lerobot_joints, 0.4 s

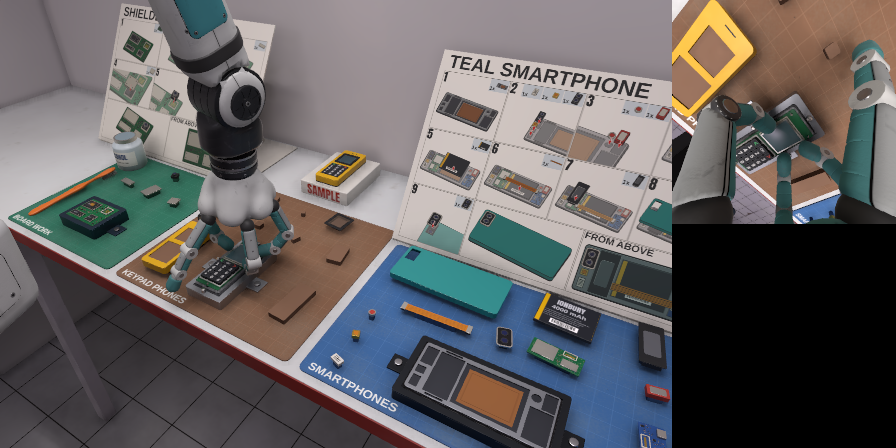R joints 19 39 123 12 18 76, 456 -116 24, 2 6 -100, -27 -96 -6, 37, tips 0 -28 132, 104 -34 136, 15 21 132, -15 21 132, -104 -34 136. Torso joints 693. Camera -36 -399 472, 78 22 -58, 26 -96 -1
{"j1.pos": 18.6, "j2.pos": 38.8, "j3.pos": 123.4, "j4.pos": 11.7, "j5.pos": 18.2, "j6.pos": 76.1, "grip.pos": 24, "thumb_x.pos": 0.0, "thumb_y.pos": -28.2, "thumb_z.pos": 132.5, "index_x.pos": 103.8, "index_y.pos": -33.7, "index_z.pos": 136.5, "middle_x.pos": 15.0, "middle_y.pos": 20.9, "middle_z.pos": 132.0, "ring_x.pos": -15.2, "ring_y.pos": 21.2, "ring_z.pos": 132.0, "little_x.pos": -104.1, "little_y.pos": -34.2, "little_z.pos": 136.3, "t1.pos": 692.9}

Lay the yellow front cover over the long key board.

{"j1.pos": 17.4, "j2.pos": 36.5, "j3.pos": 124.6, "j4.pos": 10.1, "j5.pos": 18.6, "j6.pos": 78.4, "grip.pos": 29, "thumb_x.pos": 0.0, "thumb_y.pos": -32.2, "thumb_z.pos": 133.5, "index_x.pos": 107.8, "index_y.pos": -34.7, "index_z.pos": 133.5, "middle_x.pos": 19.1, "middle_y.pos": 26.0, "middle_z.pos": 133.0, "ring_x.pos": -19.3, "ring_y.pos": 26.3, "ring_z.pos": 133.0, "little_x.pos": -108.1, "little_y.pos": -35.2, "little_z.pos": 133.3, "t1.pos": 693.0}
